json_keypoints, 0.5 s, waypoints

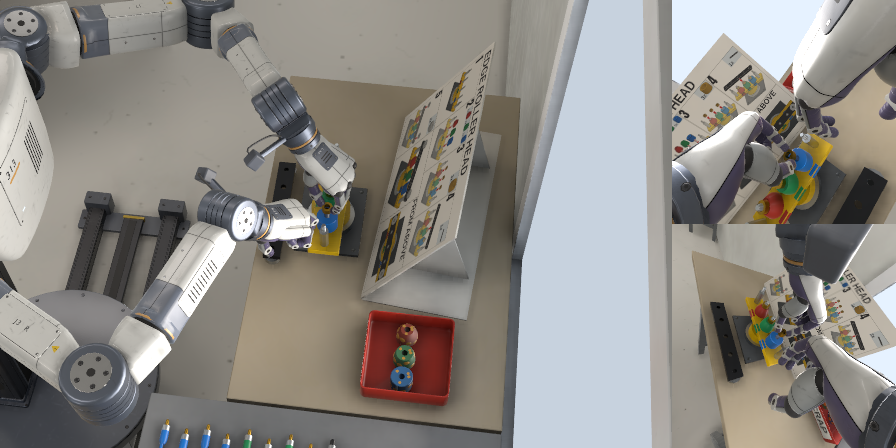R 565 -21 137, 0 0 -100, 73 68 0, 46, tips 15 16 124, 23 77 125, 6 77 125, -10 40 66, -21 39 60. L 628 72 123, 0 0 -100, -90 43 0, 6, tips 15 -31 124, 16 -59 126, 7 -45 63, -10 -43 56, -22 -42 51. Base. Camera 798 -1005 1768, -8 53 -84, 99 13 -1
{"right": {"points": [565.1, -20.6, 257.2, 540.8, -43.2, 137.2, 589.0, 1.7, 137.1], "thumb": [15.1, 16.2, 124.2], "index": [23.4, 76.9, 125.3], "middle": [6.2, 77.3, 125.0], "ring": [-9.8, 40.2, 65.9], "little": [-21.0, 39.0, 59.6]}, "left": {"points": [627.8, 72.0, 243.0, 616.2, 77.3, 123.0, 639.4, 66.1, 123.0], "thumb": [15.3, -31.3, 123.9], "index": [15.6, -59.2, 125.5], "middle": [6.8, -45.0, 63.1], "ring": [-10.5, -42.7, 55.7], "little": [-21.9, -41.9, 50.8]}, "base": [0.0, 0.0, 0.000]}

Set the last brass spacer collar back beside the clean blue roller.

{"right": {"points": [565.1, -20.6, 257.1, 540.8, -43.2, 137.2, 589.0, 1.6, 137.0], "thumb": [15.2, 16.3, 124.2], "little": [-20.7, 39.0, 59.7]}, "left": {"points": [627.8, 71.9, 229.3, 618.7, 76.0, 109.3, 636.8, 67.3, 109.3], "thumb": [16.1, -39.6, 122.1], "index": [16.7, -50.7, 122.8], "middle": [6.7, -45.1, 63.1], "ring": [-10.7, -43.0, 55.3], "little": [-21.2, -41.0, 51.7]}}
